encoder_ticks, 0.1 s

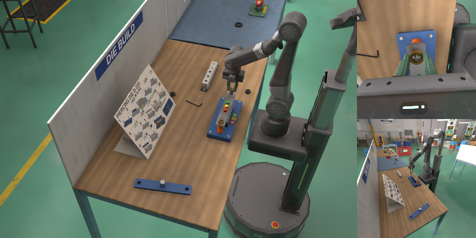R joints 7 10 119 0 51 -97, 323 -99 140, 0 0 -100, -100 0 0, 28. Torso joints 475. Base. Camera 82 1444 1493, 24 -65 -72, -95 -32 -2
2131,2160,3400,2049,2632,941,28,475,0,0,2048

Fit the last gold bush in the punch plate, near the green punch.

2130,2178,3413,2049,2601,942,0,475,0,0,2048
